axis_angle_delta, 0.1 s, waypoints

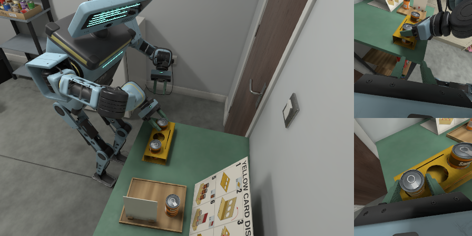R 487 -90 892, 81 -11 -57, -13 -99 0, 64. L 385 80 937, 28 -80 -53, -94 -34 1, 40. Base. Camera 789 -795 1723, -22 67 -71, 92 39 8

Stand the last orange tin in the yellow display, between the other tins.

right position: 0.0 0.0 0.0; rotation: 0.45 0.88 -0.15 0.5
left position: 0.0 0.0 0.0; rotation: -0.93 0.31 -0.20 0.6
base: 0.0 0.0 0.0
